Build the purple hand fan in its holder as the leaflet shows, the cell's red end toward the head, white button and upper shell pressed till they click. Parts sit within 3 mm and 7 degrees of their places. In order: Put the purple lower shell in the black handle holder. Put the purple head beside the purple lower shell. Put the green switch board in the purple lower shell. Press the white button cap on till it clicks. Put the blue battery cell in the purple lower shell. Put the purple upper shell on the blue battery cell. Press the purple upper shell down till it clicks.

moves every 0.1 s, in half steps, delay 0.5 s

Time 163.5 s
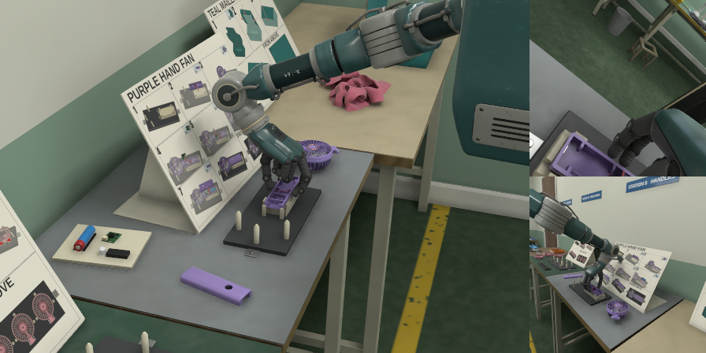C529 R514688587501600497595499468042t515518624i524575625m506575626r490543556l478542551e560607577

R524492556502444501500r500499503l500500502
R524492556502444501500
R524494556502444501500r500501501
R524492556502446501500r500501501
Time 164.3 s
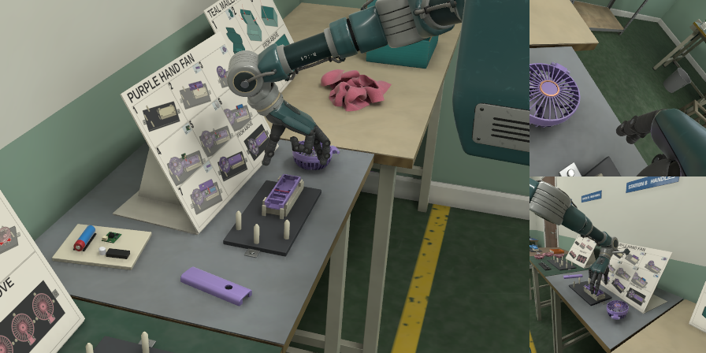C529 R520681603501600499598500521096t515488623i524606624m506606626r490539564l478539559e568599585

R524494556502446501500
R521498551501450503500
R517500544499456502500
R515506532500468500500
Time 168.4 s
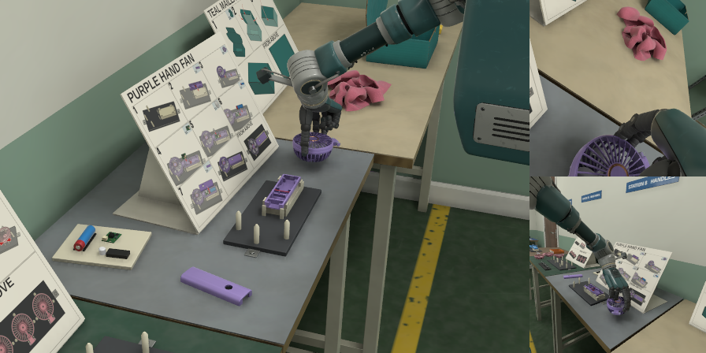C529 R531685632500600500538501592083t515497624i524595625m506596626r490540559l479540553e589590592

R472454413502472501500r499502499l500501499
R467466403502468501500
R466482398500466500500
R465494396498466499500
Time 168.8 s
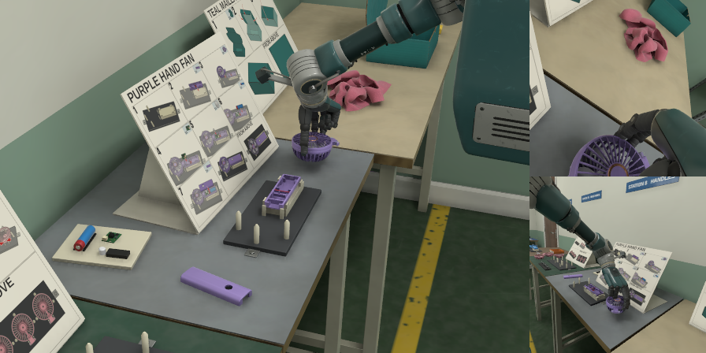C529 R530683629500600499535501594083t515497624i524595625m506596626r490541557l479541552e590590592

R465496396500466500500e476508496
R465496396500466500500e470506496
R463494395500466500500
R465496396500466500500
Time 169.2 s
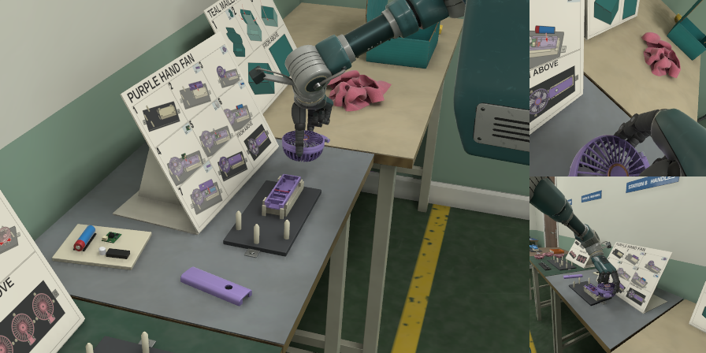C529 R522675609499600500512500599083t515497624i524595625m506596626r490543556l478542551e592587593

R465496396500466500500
R466496398500466500500
R466498405500468500500
R474504424500476500500
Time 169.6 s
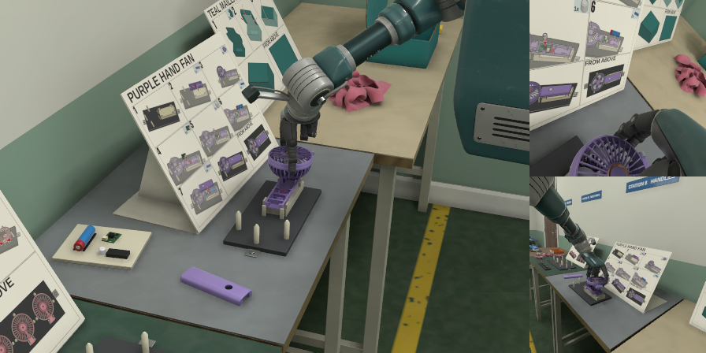C529 R516675591499600500491500600083t515497624i524595625m506596626r490543556l478542551e588588592

R483514444500482500500
R491526470
R498534487
R501528496
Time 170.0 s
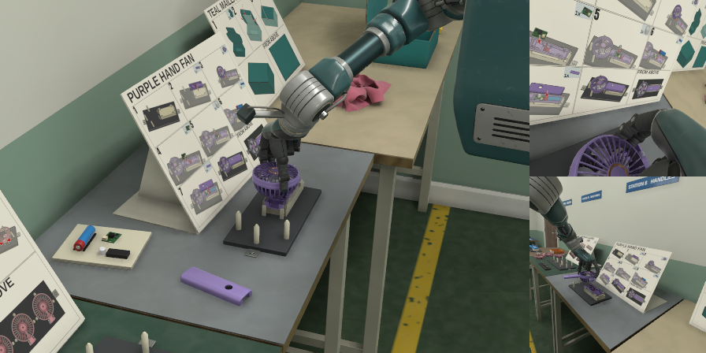C529 R508674570499600500467500594083t515497624i524595625m506596626r490543556l478542551e580592590

R501516496
hold
hold
R501498498
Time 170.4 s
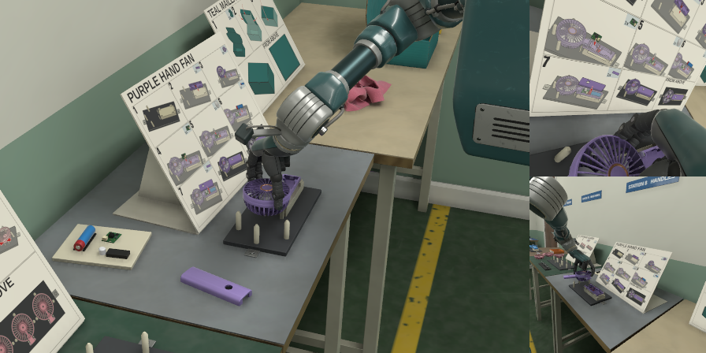C529 R505679560500600500457500590083t515497624i524595625m506596626r490543556l478542551e573597587

hold
R501500498
R499508496
R497516495501500498500
R499514496
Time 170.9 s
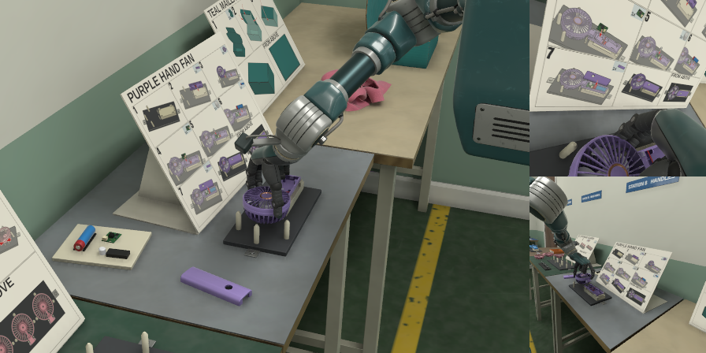C529 R505681560500600500457500590083t515497624i524595625m506596626r490543556l478542551e573598586

R501508498
R501506496
R501508496
R501510498
R501510498
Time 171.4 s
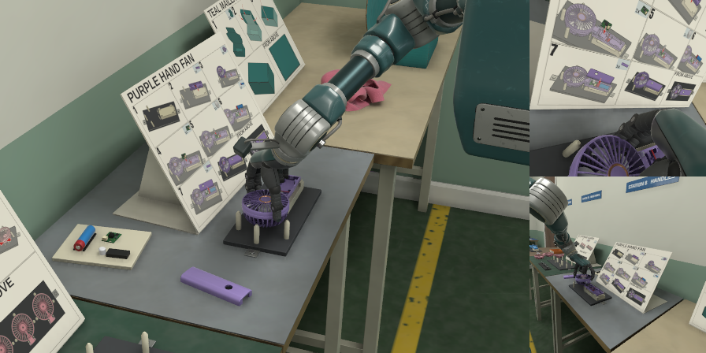C529 R504683560500600500457500590083t515497624i524595625m506596626r490543556l478542551e572599586

R501510498
R501510498
hold
hold
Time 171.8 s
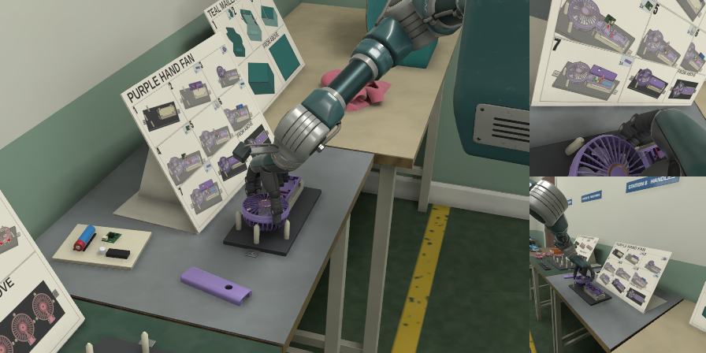C529 R504685560500600500457500590083t515497624i524595625m506596626r490543556l478542551e572600585

hold
R503502497498504499500
R503502497498508499500
R503502497500502500500
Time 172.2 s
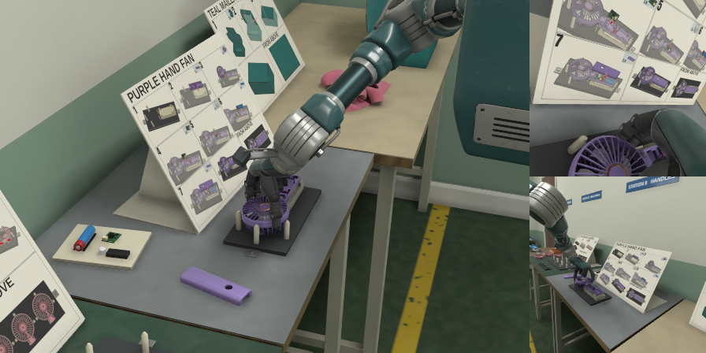C529 R504687560500600501457500590083t515497624i524595625m506595625r490543556l478542551e571601585

R503500499500494500500
R503500499500488500500
R501500498500488500500
R501500498500498500500
R499500496500506500500t499518501
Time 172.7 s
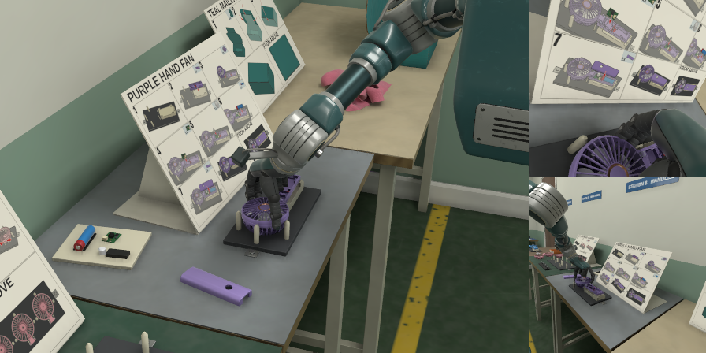C529 R504687560501600500460500591083t515497624i524595625m506596625r490543556l478542551e571601584

R499500496500506500500
hold
R503500499500502500500
hold
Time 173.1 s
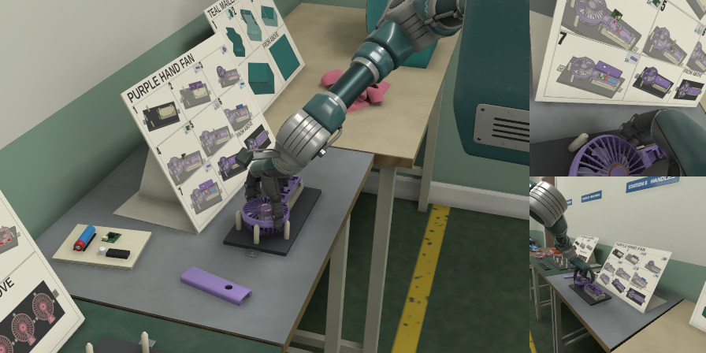C529 R505688560501600500454500589083t515497624i524595625m506595625r490543556l478542551e572600585

Rt501513501i499493501m500493500
Rt500504501i500498500m500498500
Rt500499500i500501500m500501500
Rt500499500i500501500m500501500
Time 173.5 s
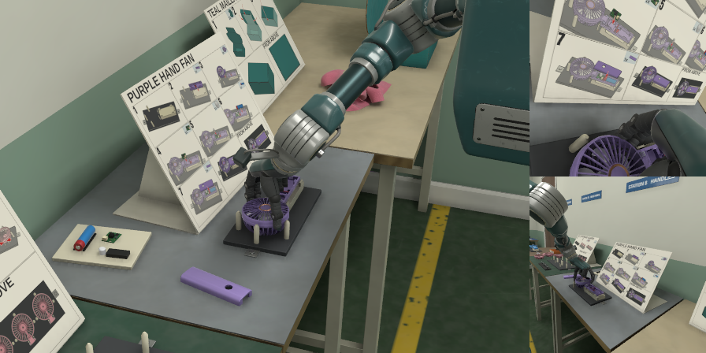C529 R504688560500600500457500590083t514497624i524595625m506596625r490543556l478542551e571601585

Rt500499500i500502500m500502500
Rt500498500i500502500m500502500
Rt500496500i500504500m500504500
Rt500497500i500504500
Rt500499500r500499502l500499501
Rt501501500m500501500r500498506l501498505
R501496498r500499505l500498504
R501486498r500497505l501498506
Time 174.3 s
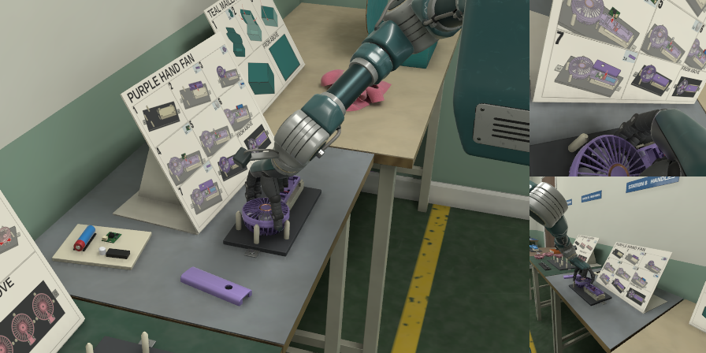C529 R505688560500600500457500590089t514494624i524598625m506598625r490543556l478542551e571601585

R501474498r500498504
R499470496l501500504
R499474496l500500502
Rr500501501
